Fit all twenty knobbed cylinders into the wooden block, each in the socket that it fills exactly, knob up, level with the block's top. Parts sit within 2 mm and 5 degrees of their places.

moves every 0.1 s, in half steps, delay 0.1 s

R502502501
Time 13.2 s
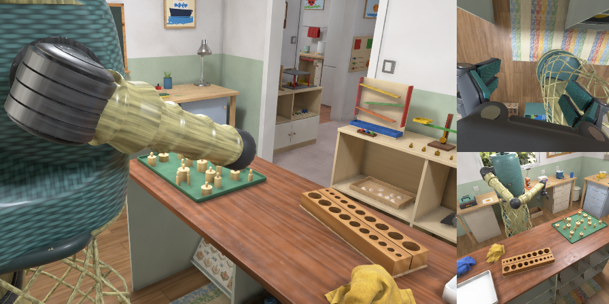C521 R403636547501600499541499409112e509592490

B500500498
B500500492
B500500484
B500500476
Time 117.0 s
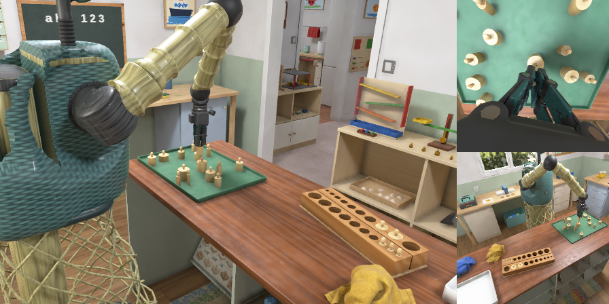C521 R475645655500600501543501410005e503503574

R579502425e536470425
R580502424e533472425
R580504424e532474424
R580502427e532476421
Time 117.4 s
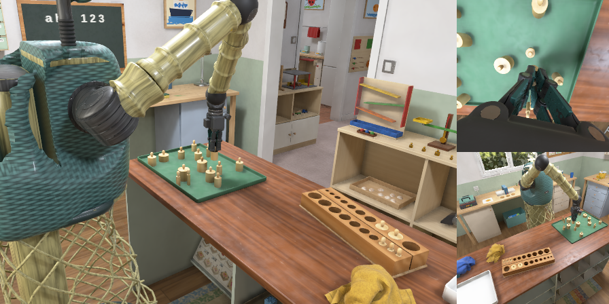C521 R491645640500600501543501410005e511501562

R580502427e530478420
R580502427e529480419
R580504424e526482416
R580504424e524484415
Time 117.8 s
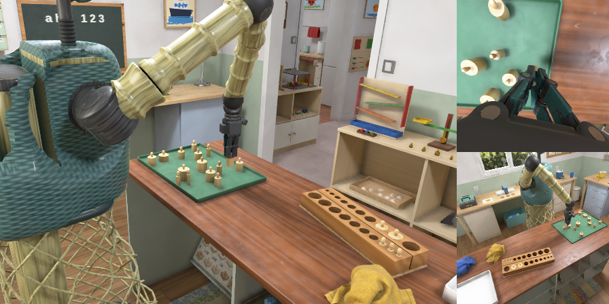C521 R508645623500600501543501410005e521499544

R579502425e521488412
R580502427e520490411
R580504427e518492409
R580504427e515494410
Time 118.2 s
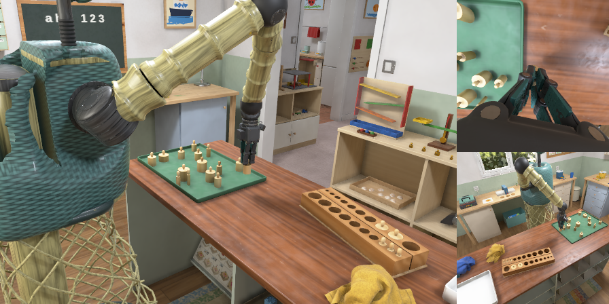C521 R526645606500600501543501410005e528500525

R580504427
R580502427
R579502428e508502406
R580502427
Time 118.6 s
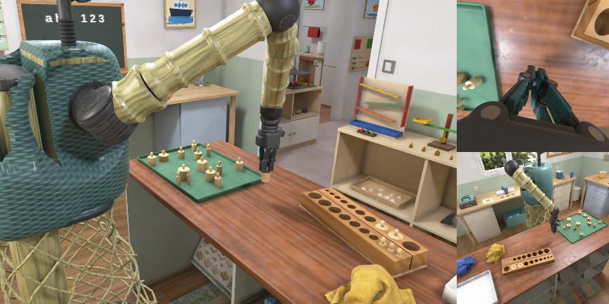C521 R544645589500600501543501410005e533503507

R581504425499500502500
R580504427e501510411
R580502427e498512411
R580502427e494510415
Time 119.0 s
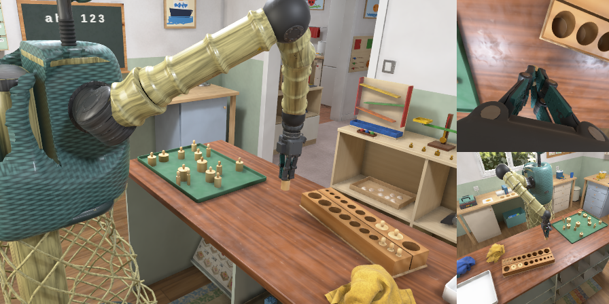C521 R563645570499600501543501410005e536509484

R580502427e493512420
R580504427e493514422
R580504427e492516427
R580504427e490518430
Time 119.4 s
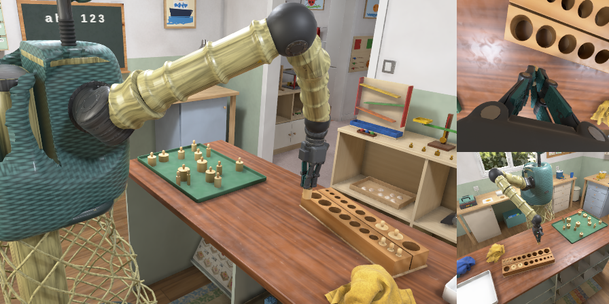C521 R579645555499600501543501410005e537514473

R582504428e490520433
R580504427e490520438
R580506427e491520444
R579508428e491520450
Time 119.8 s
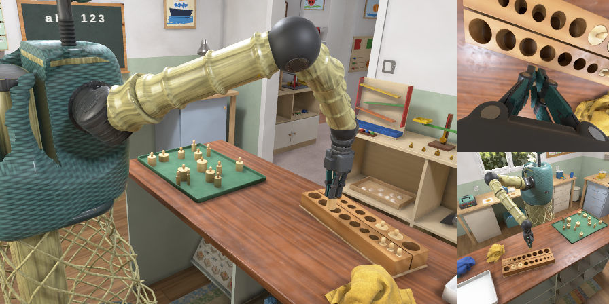C521 R598645535499600501543501410005e537523459

R575508433e491518455
R567508442e493518462
R551514457
R536520471
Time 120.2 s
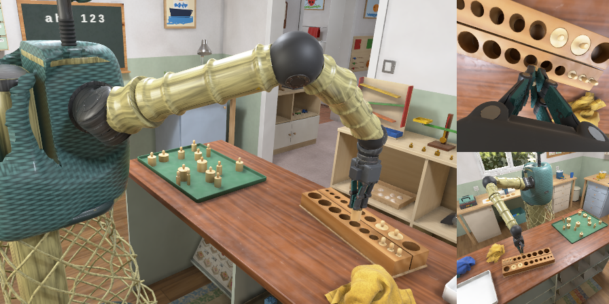C521 R614646520499600500543501410005e538529455

R520522486
R507524498
R500516503
hold
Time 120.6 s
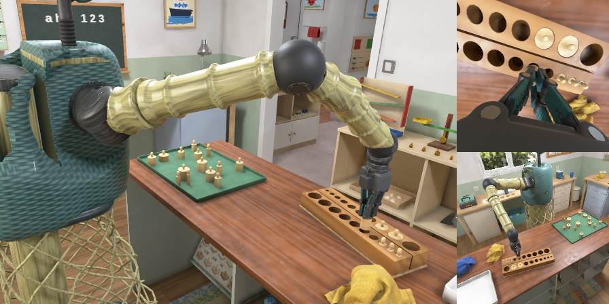C521 R617651517499600500543500410005e539531456

hold
hold
R503502503
hold
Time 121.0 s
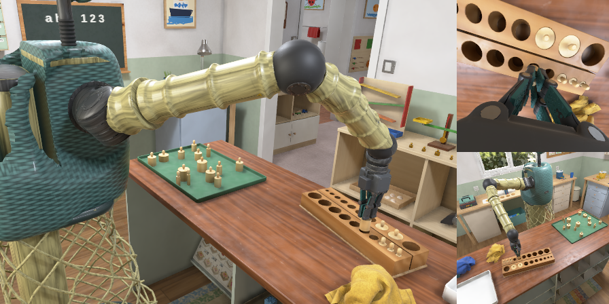C521 R617651517500600500543500410005e539531456

R503504503
R503506503
R503508503
R502510501
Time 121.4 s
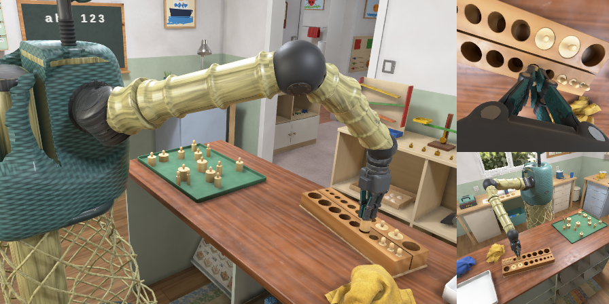C521 R617652517500600500543500410005e539531456

R502510501
R500510503
R502510504
R503510503
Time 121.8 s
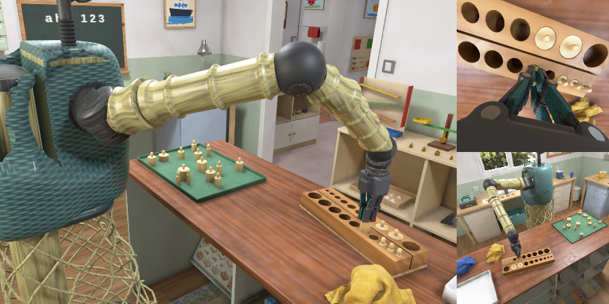C521 R617653517500600500543500410005e540532457

R502514501
R502514501
R500512503
R500512503
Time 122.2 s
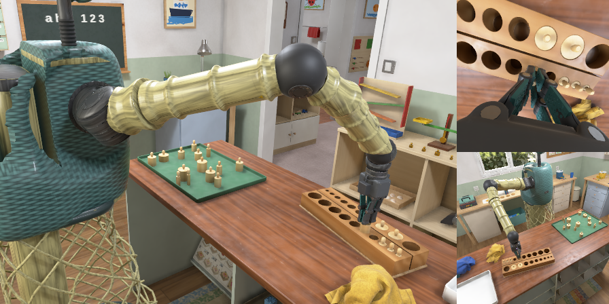C521 R617656517500600500543500410005e540533457

R500512503
R502512501
R503512503
R502514504
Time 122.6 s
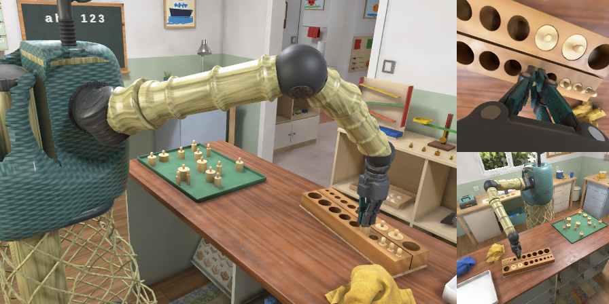C521 R617658517500600500543500410005e541534458

R500512503
R500512503498500499500
R502512501
R502512501
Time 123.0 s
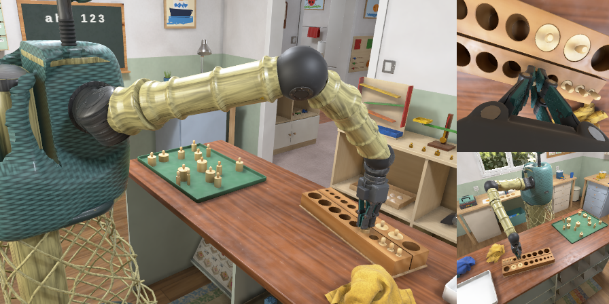C521 R617660517500600499543499410005e542534459

R502514501
R502514501
R503512503
hold
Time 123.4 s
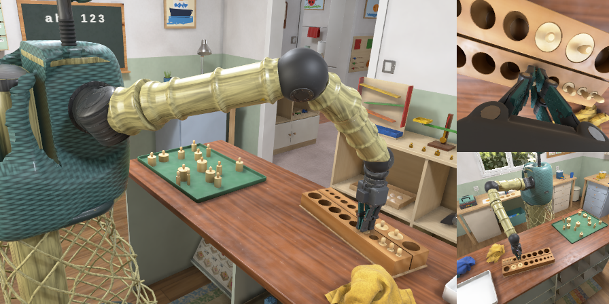C521 R617663517500600499543499410005e542536460

hold
hold
R500504503500500500518
hold
hold
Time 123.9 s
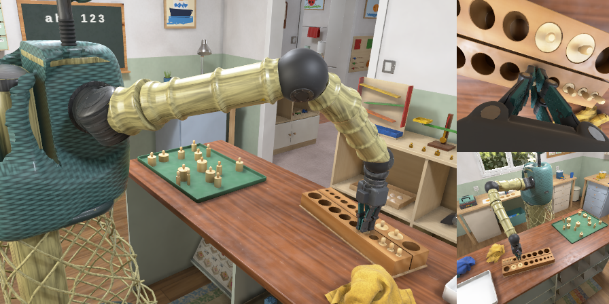C521 R617663517500600500543499410008e542536460

hold
hold
hold
R502486501
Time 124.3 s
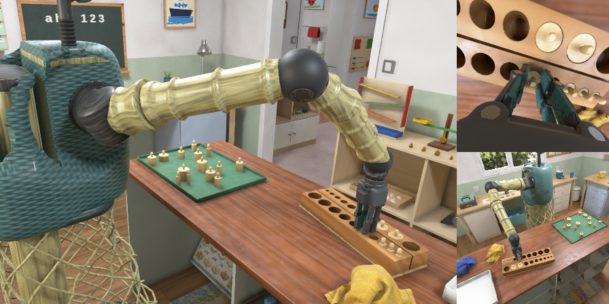C521 R617663517500600500543500410024e542536460

R502468501
R500448503
R496436507e473462464
R483446520
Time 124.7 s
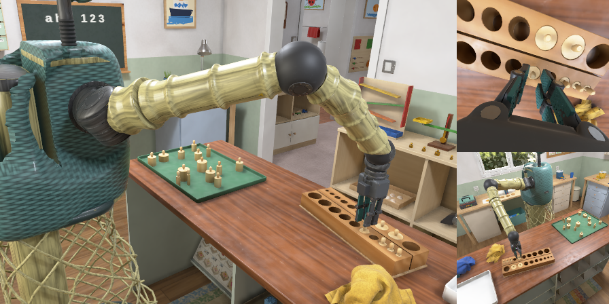C521 R617654517500600500543500410024e540532458

R467468532
R449488549
R433498564e485460502
R424502569e486462509
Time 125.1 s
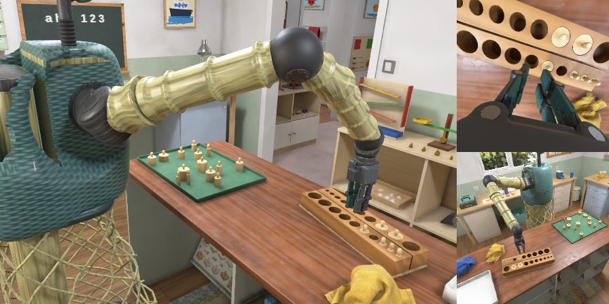C521 R605647528500600500543499410024e537523459

R423500570e487460515
R421502572e487460521
R421502572e488460526
R421502572e488460529
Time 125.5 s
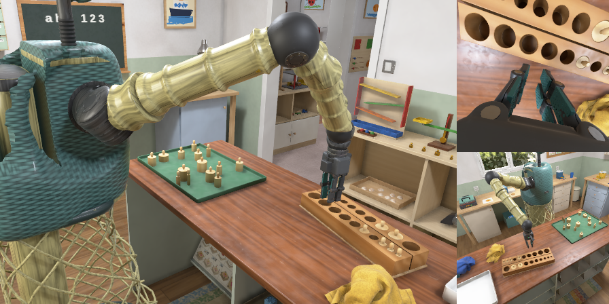C521 R588647543501600499543499410024e536516468

R421502572e488462535
R421502572e489462540
R421502572e487462545
R424502572e488464548
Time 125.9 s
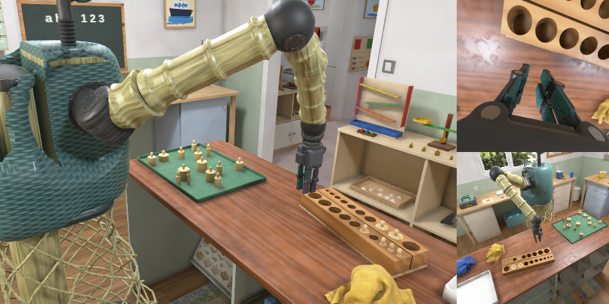C521 R570647559501600500543499410024e536509480

R421504572e486464552
R421504572e484464558
R421502572e481466561
R421502572e480466562
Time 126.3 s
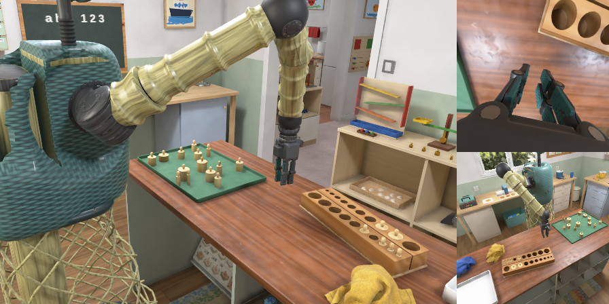C521 R552647574500600500543499410024e534504496

R421502572e477468565
R423504570500500500500e475468568
R423502570e472470571
R424502572e469472572
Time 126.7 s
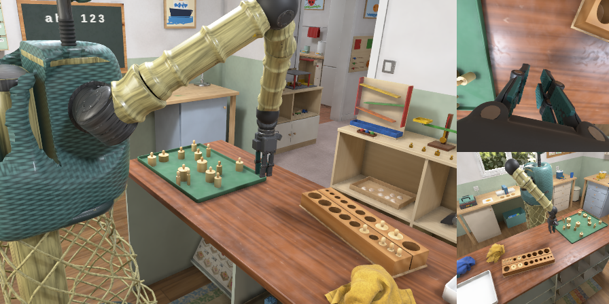C521 R534647590501600499543499410024e530499514

R423504573e467474575
R421504572e464476575
R421502572e460476574
R421502572e457478574
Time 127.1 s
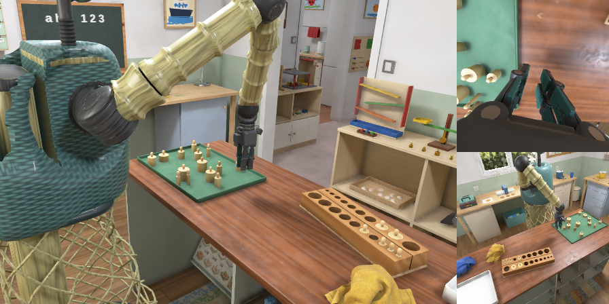C521 R516647606501600499543499410024e523497533

R423504570e455480572
R424504572e452482573
R424504572e449484570
R421502572e448486569
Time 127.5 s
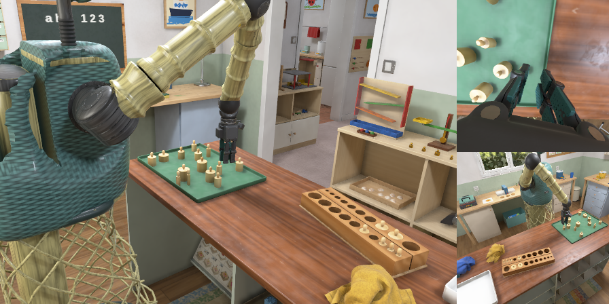C521 R498647621500600499543499410024e515496551

R421502572e446488567
R423504573e445490566
R423504573e443492565
R423502570e442494561
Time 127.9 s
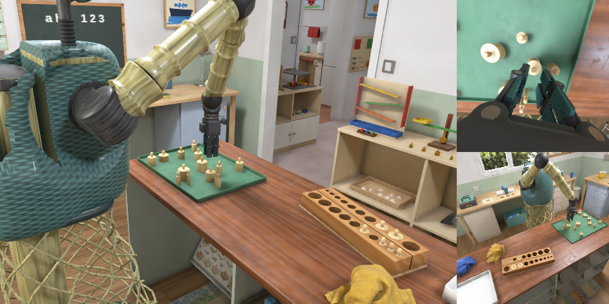C521 R483647635500600499543499410024e507497563

R423504570e442496558
R421504572e442500558
R423504573e440500556
R423504573e439502555
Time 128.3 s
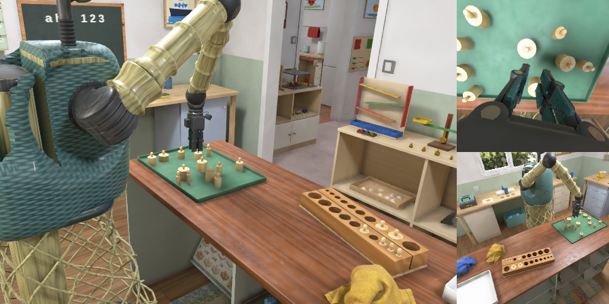C521 R465647651500600499543499410024e497500577

R423502570e438504552
R423502570e438506550
R421504572e437510548
R423504573e441516547
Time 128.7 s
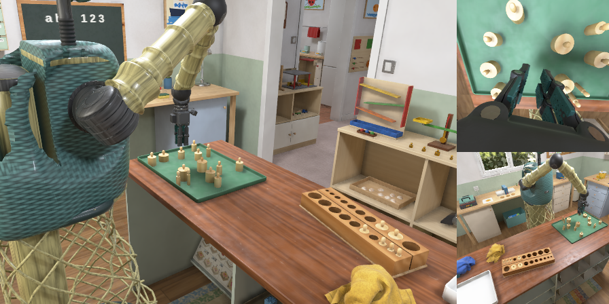C521 R445647668500600499543499410024e483506593

R423504570e466532542
R429504566e491548535
R440506556e501554530
R456520544e509560526
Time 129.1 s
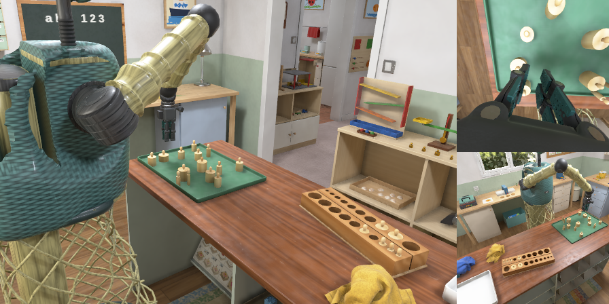C521 R430647681500600499543499410024e480515600

R467538532503500500500e517566523
R483552520e525572517
R496556507e518554510
R502546501e502524507
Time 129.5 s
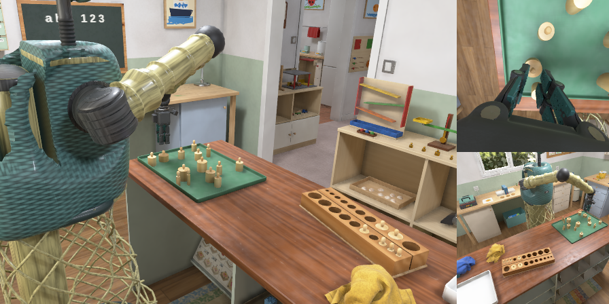C521 R424656687500600499543500410024e485533606

R500532500e493502505
R500518500e493494502
hold
hold
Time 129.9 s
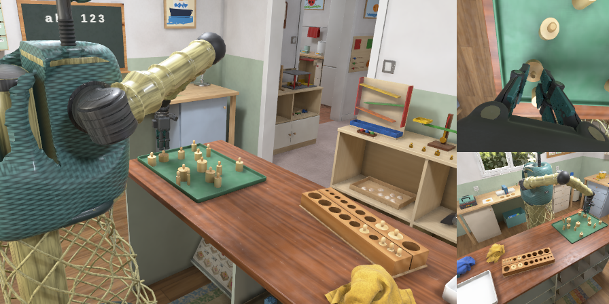C521 R424661686500600500543500410024e486539607

hold
R502510501e500498500
R502518501e508512499
R502528501e513526501
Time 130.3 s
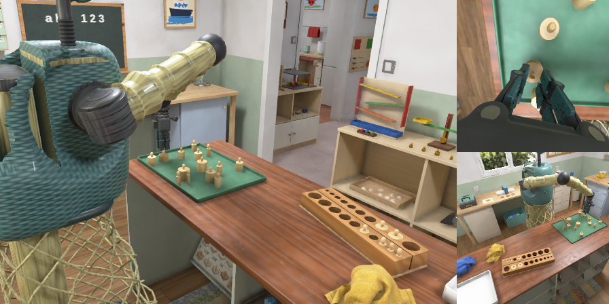C521 R424663686500600500543500410024e487541607

R503532503e506522502
R502530501e496508505
R502522501e490496505
R502512501e493492502
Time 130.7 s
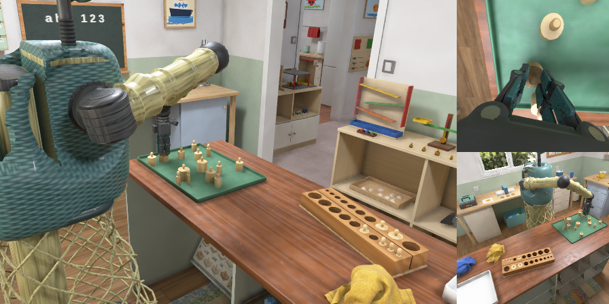C521 R424668686500600500543500410024e488547608

R502506501
hold
hold
R500502503500500500476
hold
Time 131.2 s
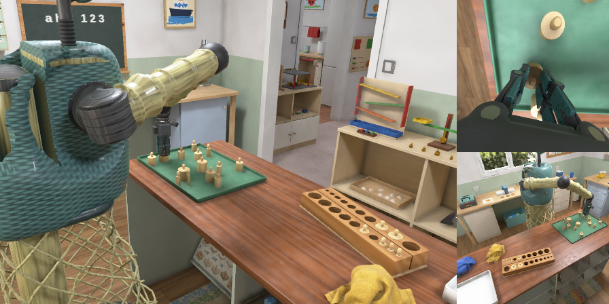C521 R424669686500600500543500410024e488547608

R502504501
hold
hold
hold
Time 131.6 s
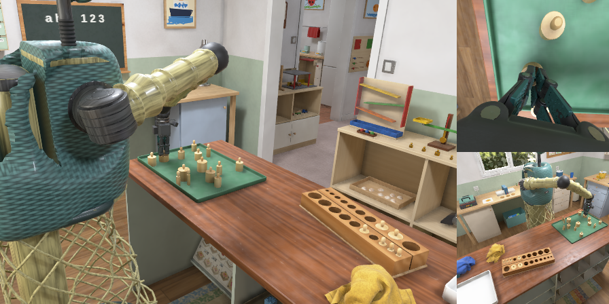C521 R424668686500600500543500410005e488547608

R502494501
R503480500
R511460494
R524440484e523446470
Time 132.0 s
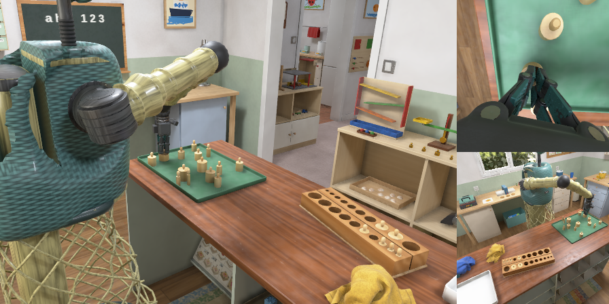C521 R425665686500600500543500410005e489543606

R543434469e539438455
R561440452e550434443
R573454441e554438435
R579468437e559448429
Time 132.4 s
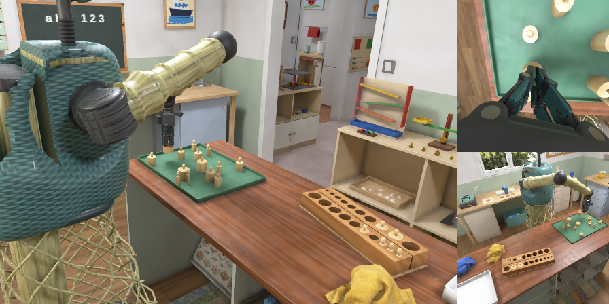C521 R435651677500600501543501410005e501532594

R582480434e559456427
R583486432e556460424
R585492431e553464424
R585494431e550466422
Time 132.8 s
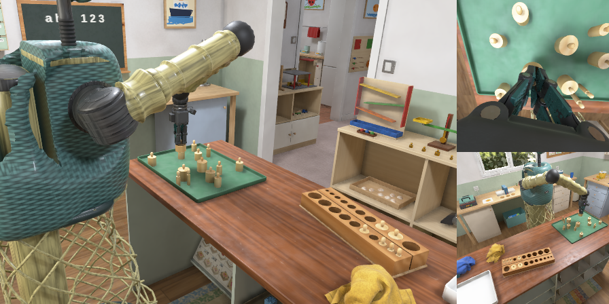C521 R452646662500600501543501410005e515525578

R585498433e548472420
R583502432e547478419
R585502433e544476416
R586504432e541478414
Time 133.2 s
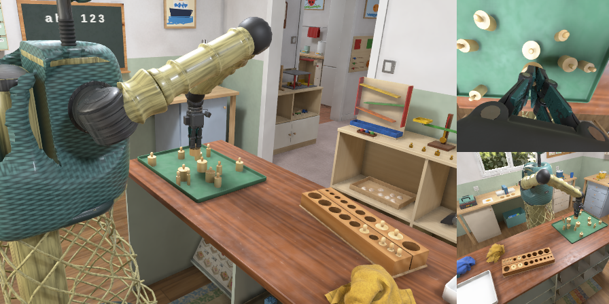C521 R471645647500600501543501410005e526523560

R583504432e538482411
R582504431e534484410
R583502432e531484407
R582502434e529486406
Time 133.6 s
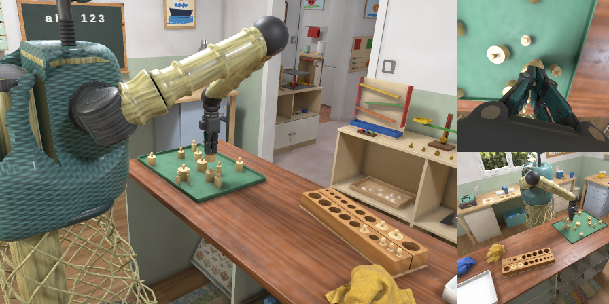C521 R489645631500600501543501410005e535522540

R583502435e525488408
R583502432e522490402
R583504432e519494400
R582504434e515496401
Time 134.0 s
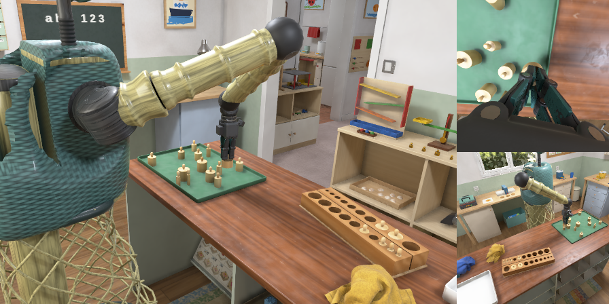C521 R507645616500600501543501410005e542523520

R583502435e510496403
R583502435e508498403
R582504434e505500403
R583504432e501502402
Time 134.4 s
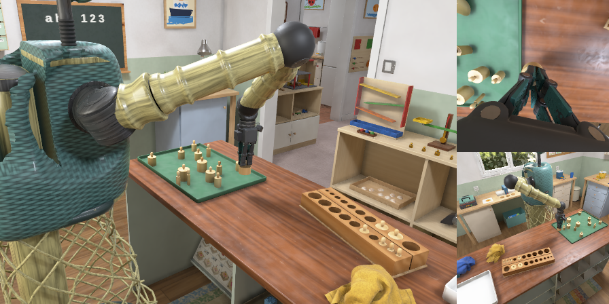C521 R523645602500600500543500410005e544524504

R585502433e498506402
R583502435e495506405
R582502434e493510411
R582502434e490510411
